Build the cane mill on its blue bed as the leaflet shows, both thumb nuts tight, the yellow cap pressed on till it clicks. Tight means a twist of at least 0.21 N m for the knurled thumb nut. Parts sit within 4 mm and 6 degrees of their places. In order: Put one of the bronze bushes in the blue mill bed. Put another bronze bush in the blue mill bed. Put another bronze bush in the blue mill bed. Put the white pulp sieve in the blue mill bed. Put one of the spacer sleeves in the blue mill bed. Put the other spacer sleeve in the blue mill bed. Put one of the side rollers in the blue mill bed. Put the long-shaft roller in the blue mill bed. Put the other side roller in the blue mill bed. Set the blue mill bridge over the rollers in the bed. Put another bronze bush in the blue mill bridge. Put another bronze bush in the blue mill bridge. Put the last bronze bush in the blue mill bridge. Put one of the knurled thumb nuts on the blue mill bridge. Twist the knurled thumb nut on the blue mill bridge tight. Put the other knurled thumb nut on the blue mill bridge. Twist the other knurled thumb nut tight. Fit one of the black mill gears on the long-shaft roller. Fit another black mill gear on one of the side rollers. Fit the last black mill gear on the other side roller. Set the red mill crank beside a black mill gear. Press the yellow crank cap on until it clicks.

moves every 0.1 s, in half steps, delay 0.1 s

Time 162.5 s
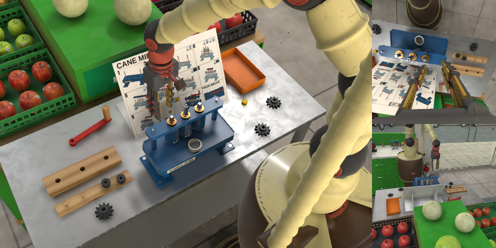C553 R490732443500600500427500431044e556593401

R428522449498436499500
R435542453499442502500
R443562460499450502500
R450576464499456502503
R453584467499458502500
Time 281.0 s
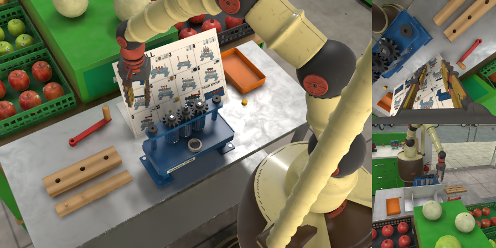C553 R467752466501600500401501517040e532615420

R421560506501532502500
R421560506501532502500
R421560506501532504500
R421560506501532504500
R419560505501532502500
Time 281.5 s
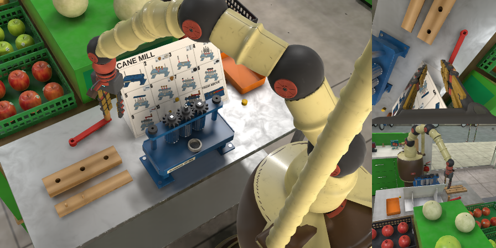C553 R444769468501600500411501545040e515635425

R419560505501532502500
R421560506501532502500
R427558505501530504500
R448554505501520504500
R474546503501512502500
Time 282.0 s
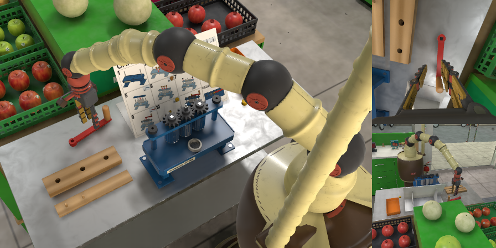C553 R424784469502600499426502568040e501662427

R491524502
hold
hold
R504496499501500502500
hold
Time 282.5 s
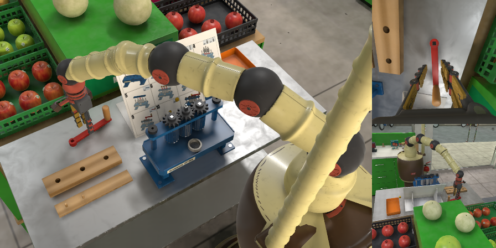C553 R418792470501600500432501573040e499671427

hold
hold
B500506500
B501512500
B501512500
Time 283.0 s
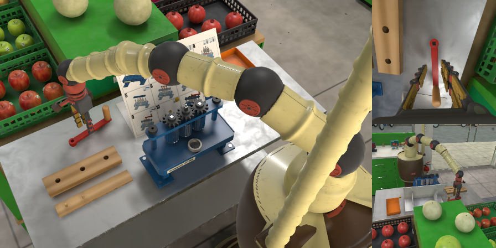C553 R418793470500600500432500573040e498671426

hold
hold
hold
R510500501
R507510498
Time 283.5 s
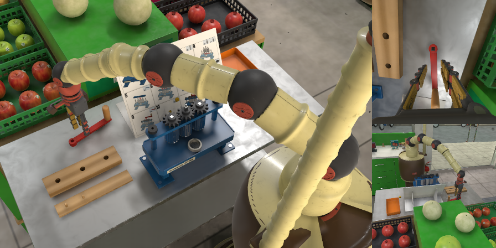C553 R415792468500600500432500573040e496670425

R505510497
R502502499
R504496499499500502500
hold
hold
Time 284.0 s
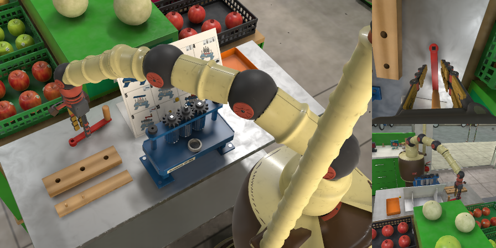C553 R415795468500600500432500573040e496671425

R502496499
hold
hold
hold
hold
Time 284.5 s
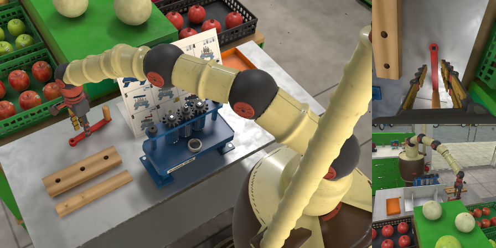C553 R415795468500600500432500573040e496671425

hold
R505494497
hold
hold
hold
R499510498
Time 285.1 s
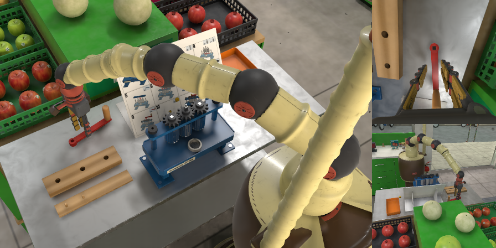C553 R415795468500600500432500573040e496671425

R497524497
R499532496501500498500
R501526498
R502512499
hold
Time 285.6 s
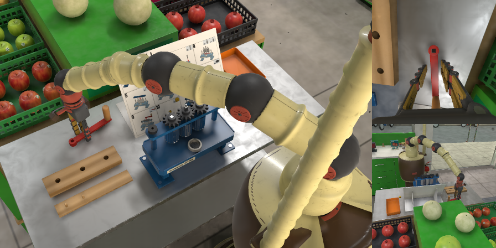C553 R414801468501600500432501573040e494678425

hold
R504496499499500502460
hold
hold
hold
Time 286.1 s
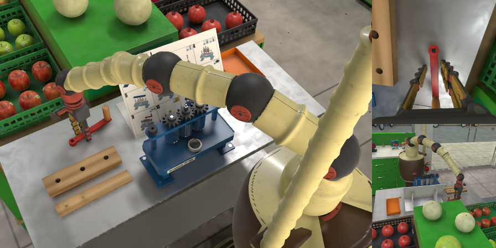C553 R414802468500600500432500573040e495678425

hold
hold
hold
hold
hold
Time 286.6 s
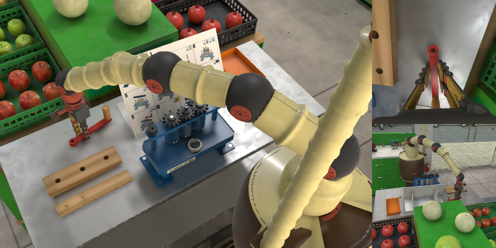C553 R414802468500600500432500573021e495678425

hold
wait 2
R502464499
R502432499
R504400499
R512392493501500498500
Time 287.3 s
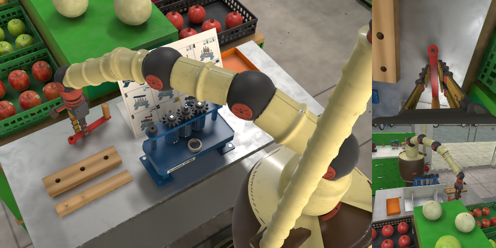C553 R414795468499600500432499573021e495672425

R520390487501502498500
R532396478
R545404469499502498500
R555408464499504498500
R560414461
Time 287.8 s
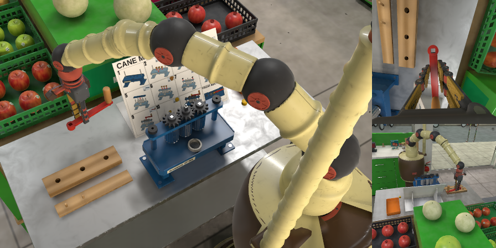C553 R421769464499600500433499574021e502646421

R564416461501502498500
R575428464499504498500
R586440471499506498500
R596456479499506498500
R602466487499506498500
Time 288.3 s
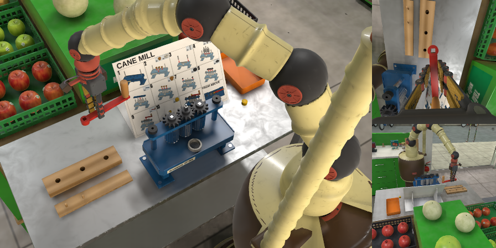C553 R437751455499600500436499576021e517621413

R606468494499506498500
R606464502499506496500
R602458509501506496500
R600456515
R601456518499504498500
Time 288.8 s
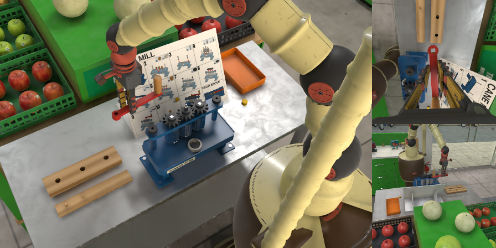C553 R466741453499600500440499580021e536605409

R603460520499506498500
R602466522501506498500
R604472523501506498500
R607480519501506496500
R607490518501506496500
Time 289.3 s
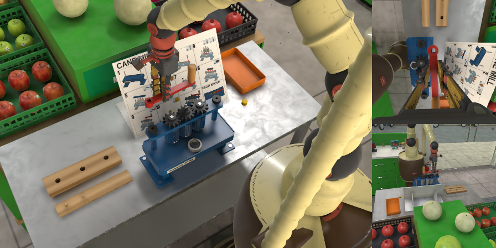C553 R490733458498600500444499583021e554595406

R605498513501506498500
R597504510501506498500
R571512507
R541516504
R518512501
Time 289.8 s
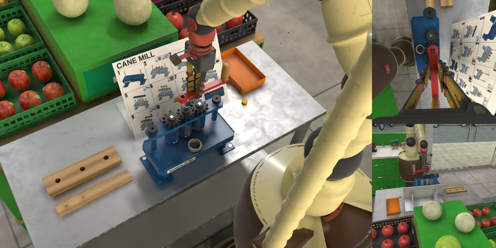C553 R517733462498600500449499586021e566591404

R506506500
hold
R504498499
hold
hold
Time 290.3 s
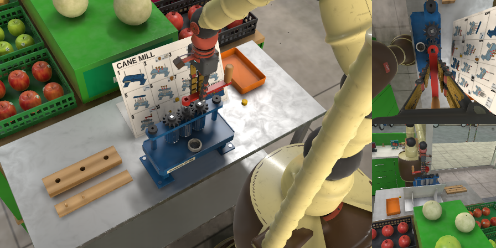C553 R519736462500600500448499586021e566592405

hold
hold
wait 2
R502498499
hold
hold
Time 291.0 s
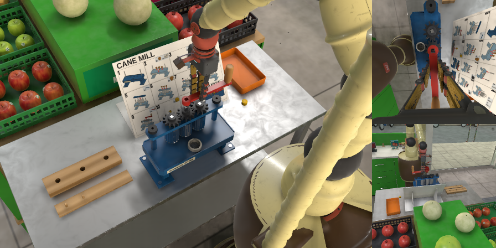C553 R519736462500600500449500586021e566592405

hold
R504498499501502498500
hold
R503502497
R503504497500500500500
R504506499
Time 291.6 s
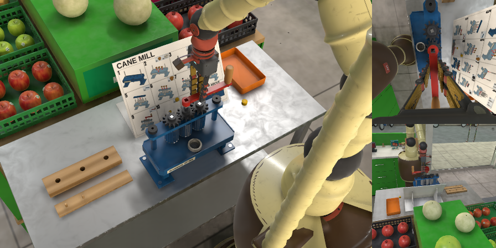C553 R519737462500600501449500586021e565592405

R504504501
R504504499
R502506499
R502506499
R502506499
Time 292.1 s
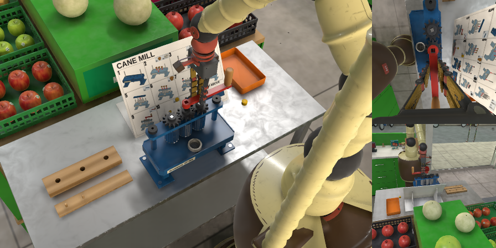C553 R520739462500600500449500586021e564593407

R504506499
R504506499
R504506499500498500500
R502504499
R502504499
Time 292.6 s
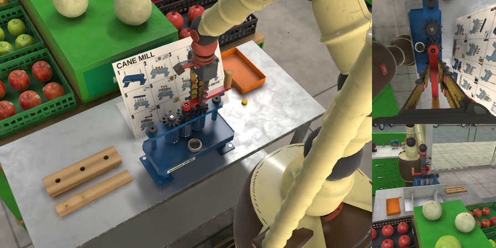C553 R520742462500600500449500586021e564594408

R502504499
R502506499
R502506499
hold
R504498499
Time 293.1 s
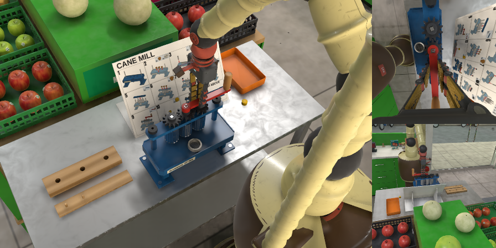C553 R519744462500600500449500586021e562595409

hold
hold
R502498499500500500516
hold
hold
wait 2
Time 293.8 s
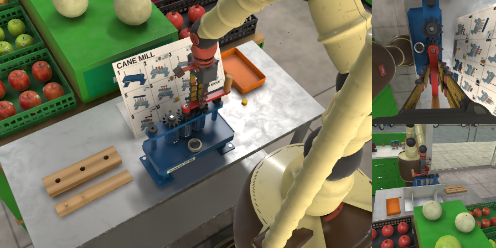C553 R519745462500600500449500586025e562595409

hold
hold
hold
R506470500
R516448496500498500500
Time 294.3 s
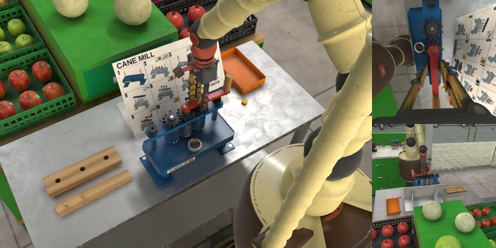C553 R520744462500600500449500586037e562595409

R545450490500490500500
R577470481500482500500
R597486477500478500500
R605498477498476499500
R606516488498472499500
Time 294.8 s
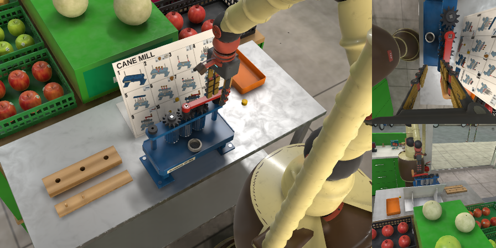C553 R533736458500600501439499579037e574589400

R601532503501468498503
R592550519501466498500
R584562533501466498500
R571566550501466498500
R556568563501466496500
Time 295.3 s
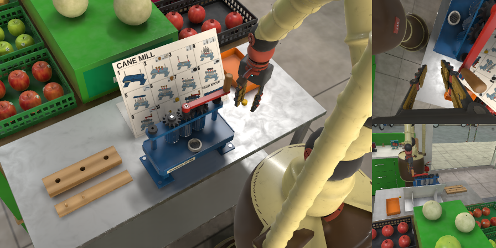C553 R561748462499600500417499556040e580591405

R541568573501466496500
R531568578502466499500
R523566584502468499500
R516564586502470499500
R510564586502470499500
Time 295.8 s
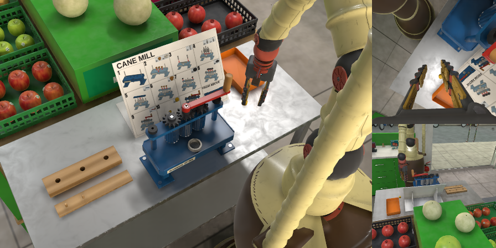C553 R570766483500600499404500529040e580605430

R509564588502472499500
R507562590504472501500
R503560587504472501500
R502556570504478499500
R500552548502484499500
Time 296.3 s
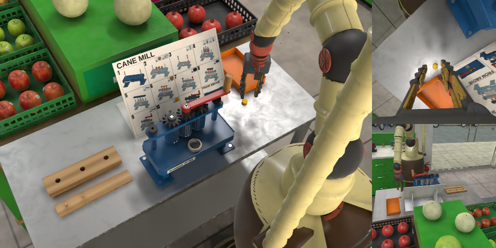C553 R571782505500600499400500505040e580623451

R499546525
R500540508504496501500
R500524500
R498508499
hold
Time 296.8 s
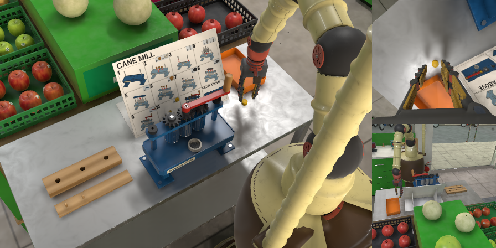C553 R572794512500600500400500497040e579634459

R499498498
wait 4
R497496497
hold
hold
hold
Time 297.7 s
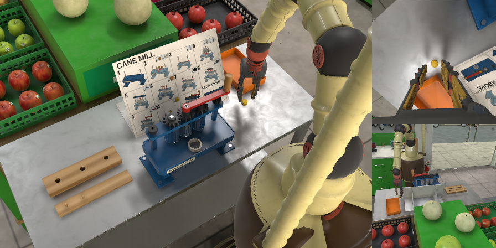C553 R571794512500600500400500497040e579634459

R497512495
R495526494
R495532494
R497526497
R499514496
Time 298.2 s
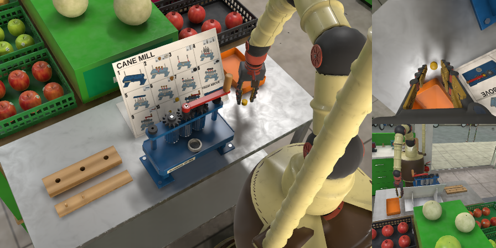C553 R571799512500600500400500497040e578638461

hold
R501496498
R501496498500500500460
hold
hold
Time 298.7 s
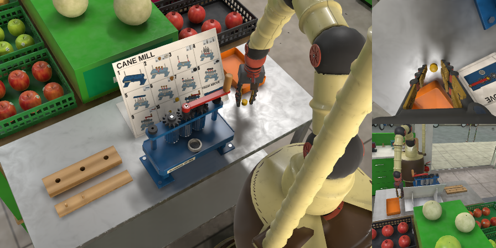C553 R571801511500600500400500497040e578640462

hold
hold
hold
hold
hold
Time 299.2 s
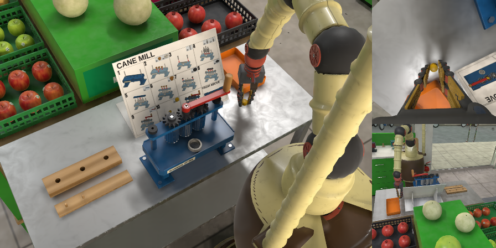C553 R571801511500600500400500497023e578640462

hold
hold
hold
hold
R499464498
R497430497
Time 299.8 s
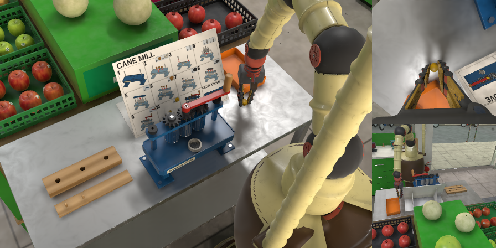C553 R571801511500600500400500497022e578640462

R490402497
R482396490498498499500
R466396490498494499500
R454400486498492499500
R444402483498490499500
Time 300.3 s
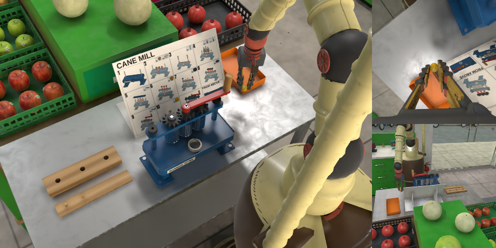C553 R565776510500600501400500495022e577623451

R441406480498490499500
R436412477500490500500
R429420471499488502500
R422432460498484501500
R416442454498482501500
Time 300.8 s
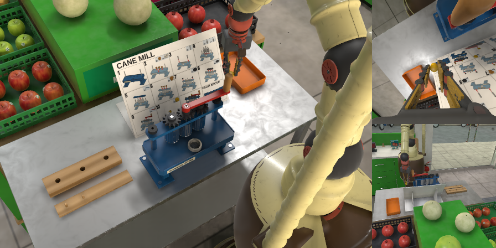C553 R550755505500600501401500486022e571608437

R416448446498482499500
R420452439498482499500
R426452432499482502500
R432452426499482502500
R438452421498482501500
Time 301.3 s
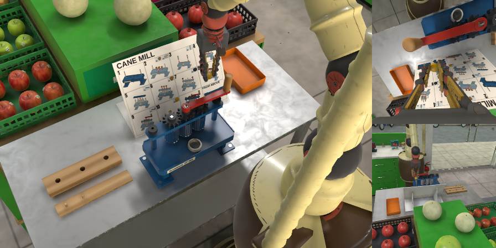C553 R528741490501600501405501470022e565600423

R444456416498482501500
R450468410498482501500
R453478405498482501500
R460490409498484501500
R470498420498486501500
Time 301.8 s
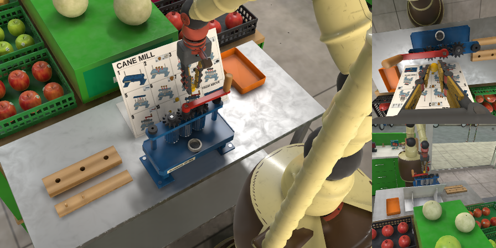C553 R512731465501600501412501453022e563593407

R483512447498490501500
R493522475
R500518492
R502506499
hold
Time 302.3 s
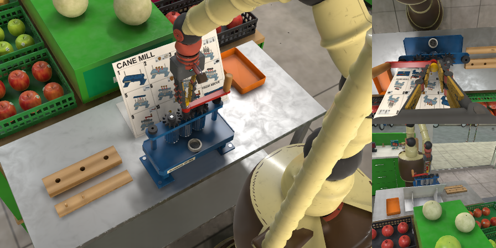C553 R508735455500600500414500448022e562593403

hold
hold
R502498499
hold
hold
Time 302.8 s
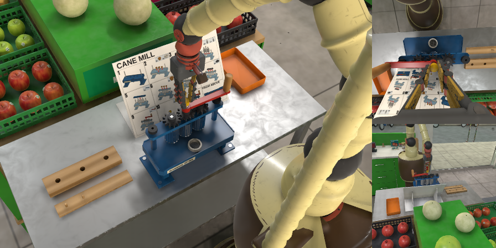C553 R508735455500600500414500448022e562593403

hold
hold
R504496499
R506496500
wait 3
R504498501
R506500502
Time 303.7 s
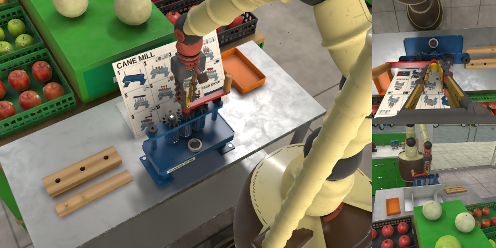C553 R509735455500600500414500448022e562593403

R506504502
R504506499
R502506499
R502506499
R502506501
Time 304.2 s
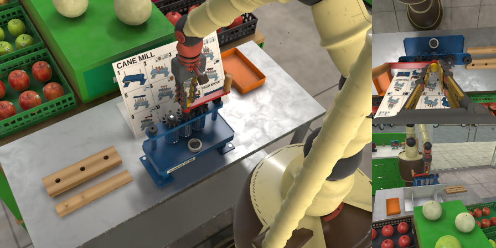C553 R509737455500600500414500448022e561593404

R502508501
R504506499
hold
R502498499
hold
